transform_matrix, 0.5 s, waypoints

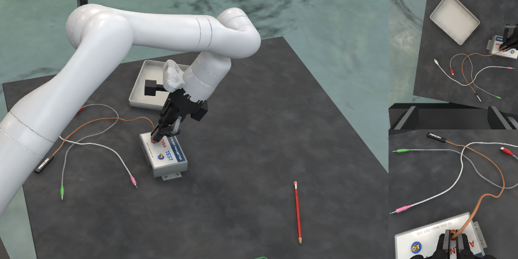R 553 -171 911, -45 24 -86, 48 88 -1, 7. L 458 39 1180, 0 0 -100, 0 -100 0, 85. Camera 37 -1129 1903, 40 63 -67, 86 -51 4
right matrix: -0.757 0.477 -0.446 0.553 0.415 0.879 0.235 -0.171 0.505 -0.008 -0.863 0.911; gripper: 0.007
left matrix: 1.000 0.000 0.002 0.458 0.000 -1.000 -0.001 0.039 0.002 0.001 -1.000 1.180; gripper: 0.085

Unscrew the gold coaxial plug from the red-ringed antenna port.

right matrix: -0.846 0.204 -0.493 0.553 0.177 0.979 0.101 -0.168 0.504 -0.002 -0.864 0.911; gripper: 0.000
left matrix: 1.000 0.000 0.001 0.458 0.000 -1.000 -0.001 0.039 0.001 0.001 -1.000 1.180
